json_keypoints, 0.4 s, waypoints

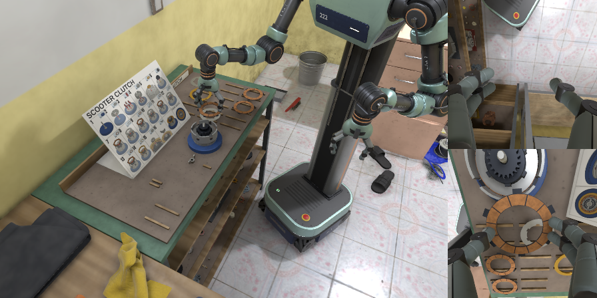R 524 -254 137, 0 -1 -100, 50 -86 1, 75, tips 0 -48 146, 12 44 147, -12 44 147. L 289 278 159, 0 0 -100, -51 86 -1, 78, tips 0 48 145, 12 -47 147, -12 -47 147. Base. Camera 1068 651 940, -39 -58 -71, -82 57 -1
{"right": {"points": [523.6, -253.0, 256.6, 499.7, -213.4, 136.1, 547.5, -295.5, 137.1], "thumb": [0.0, -47.9, 145.5], "index": [11.5, 44.2, 146.6], "middle": [-11.5, 44.2, 146.5]}, "left": {"points": [288.4, 278.1, 279.2, 263.9, 319.7, 159.0, 313.7, 235.5, 159.5], "thumb": [0.0, 48.0, 145.3], "index": [11.5, -47.0, 146.7], "middle": [-11.5, -47.0, 146.7]}, "base": [0.0, 0.0, 0.000]}

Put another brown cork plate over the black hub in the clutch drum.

{"right": {"points": [580.6, -202.9, 263.8, 561.8, -169.1, 143.4, 601.3, -239.0, 144.3], "thumb": [0.0, -36.4, 145.3], "index": [11.5, 35.2, 146.3], "middle": [-11.5, 35.2, 146.2]}, "left": {"points": [288.3, 278.0, 279.2, 263.6, 319.9, 159.0, 313.7, 235.1, 159.5], "thumb": [0.0, 47.8, 145.3], "index": [11.5, -47.6, 146.7], "middle": [-11.5, -47.8, 146.7]}}
